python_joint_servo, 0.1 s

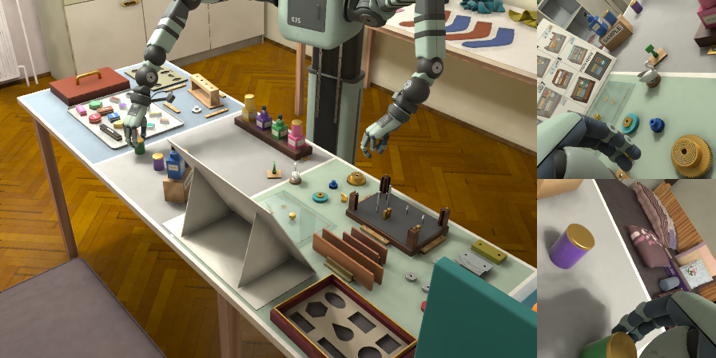R joints 98 20 18 59 0 -7 -35, 671 -266 38, 1 0 -100, 98 19 1, 26, tips 13 19 104, 20 58 105, 5 58 105, -8 34 54. L joints 141 42 -33 105 -33 -15 -77, 420 413 112, -1 0 -100, -81 59 1, 25, tips 13 -20 104, 20 -59 106, 5 -58 105, -8 -34 55. Torso joints 743. Base. Camera 1724 952 942, -68 -47 -56, -57 82 0
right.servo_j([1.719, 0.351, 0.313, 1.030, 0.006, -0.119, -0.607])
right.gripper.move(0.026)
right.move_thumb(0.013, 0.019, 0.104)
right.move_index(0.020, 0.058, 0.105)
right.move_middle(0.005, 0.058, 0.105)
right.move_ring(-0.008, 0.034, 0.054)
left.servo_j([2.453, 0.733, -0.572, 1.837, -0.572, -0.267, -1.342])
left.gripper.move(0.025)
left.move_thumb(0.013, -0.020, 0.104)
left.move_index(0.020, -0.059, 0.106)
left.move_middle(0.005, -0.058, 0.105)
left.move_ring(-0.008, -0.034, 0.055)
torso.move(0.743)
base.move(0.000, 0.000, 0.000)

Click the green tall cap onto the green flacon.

right.servo_j([1.742, 0.355, 0.309, 1.056, 0.011, -0.115, -0.607])
right.gripper.move(0.011)
right.move_thumb(0.015, 0.039, 0.098)
right.move_index(0.019, 0.047, 0.102)
right.move_middle(0.005, 0.048, 0.101)
right.move_ring(-0.008, 0.034, 0.052)
left.servo_j([2.453, 0.734, -0.572, 1.838, -0.572, -0.267, -1.343])
left.move_index(0.020, -0.059, 0.105)
